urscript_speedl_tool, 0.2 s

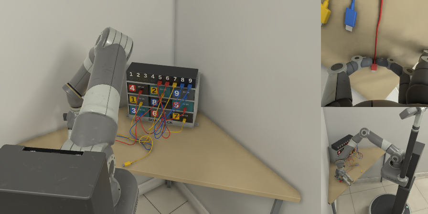R -371 952 1054, -5 100 -1, 4 -1 -100, 9, tips 0 -18 157, 30 124 158, 0 15 160, -30 123 159. Base. Camera 955, 0 59 81, 100 1 0

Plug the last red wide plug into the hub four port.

speedl(in_tool([0.000, 0.000, 0.000, 0.00, 0.00, 0.00]), a=5)
rq_move(251)
set_thumb([0.000, 0.008, -0.001])
set_index([0.000, 0.000, 0.000])
set_middle([0.000, -0.019, -0.001])
set_ring([0.000, 0.000, 0.000])
set_base([0.000, 0.000, 0.00])
